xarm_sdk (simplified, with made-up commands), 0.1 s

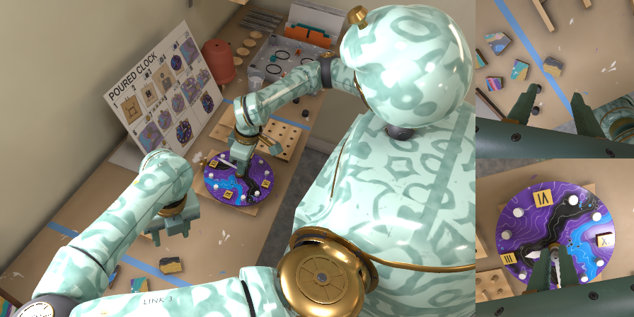R 371 -134 84, 0 0 -100, -20 98 0, 13. L 364 172 157, 1 0 -100, -56 -83 -1, 50. Base. Camera 79 463 867, 31 -59 -75, -84 -54 9
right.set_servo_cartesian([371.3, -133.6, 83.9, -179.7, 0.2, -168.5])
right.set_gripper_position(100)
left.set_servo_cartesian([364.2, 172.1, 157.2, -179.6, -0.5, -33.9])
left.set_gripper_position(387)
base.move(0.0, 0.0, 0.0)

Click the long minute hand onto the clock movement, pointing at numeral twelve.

right.set_servo_cartesian([369.8, -134.7, 83.5, -179.8, 0.1, -168.5])
right.set_gripper_position(28)
left.set_servo_cartesian([364.3, 172.0, 157.2, -179.6, -0.5, -33.9])
